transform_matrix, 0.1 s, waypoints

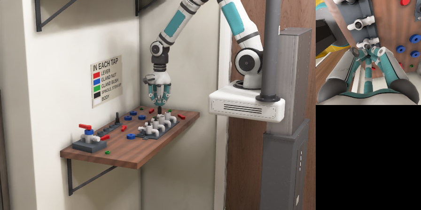R 496 -27 121, 0 0 -100, 39 -92 1, 6, tips 0 -11 147, 11 -3 146, 7 9 146, -6 9 147, -10 -3 147. Base. Camera -485 1873 666, 45 -86 -25, -89 -46 0
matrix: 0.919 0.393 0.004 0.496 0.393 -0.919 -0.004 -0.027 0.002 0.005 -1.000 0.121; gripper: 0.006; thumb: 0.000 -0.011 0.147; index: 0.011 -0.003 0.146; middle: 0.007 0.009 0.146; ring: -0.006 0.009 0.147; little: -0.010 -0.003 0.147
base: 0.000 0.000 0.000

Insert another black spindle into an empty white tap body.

matrix: 0.919 0.394 -0.003 0.488 0.394 -0.919 -0.009 -0.032 -0.006 0.008 -1.000 0.114; gripper: 0.000; thumb: 0.000 -0.001 0.141; index: 0.000 0.000 0.139; middle: -0.001 -0.001 0.140; ring: 0.002 -0.003 0.138; little: 0.003 0.001 0.139
base: 0.000 0.000 0.001
